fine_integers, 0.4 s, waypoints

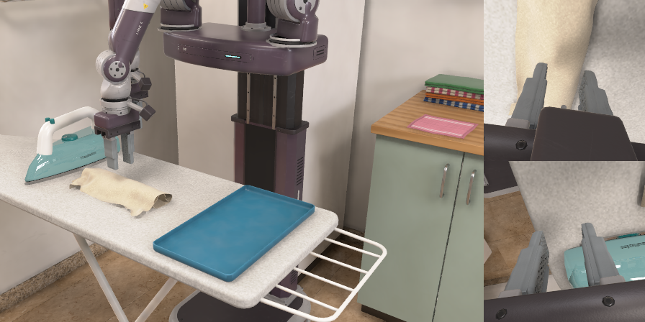R 327 -139 983, 0 0 -100, 100 -4 0, 36. L 472 -24 958, 1 -1 -100, -100 4 -1, 36. Base. Camera 1225 852 1425, -76 -53 -38, -58 82 1
32687,-13935,98259,-22644,-21761,35,3594,47195,-2372,95846,-21760,22646,-130,3588,0,0,0

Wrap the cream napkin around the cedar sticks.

32684,-13960,98244,-22665,-21772,59,3595,47239,-2347,94201,-21767,22639,-126,7488,0,-11,0
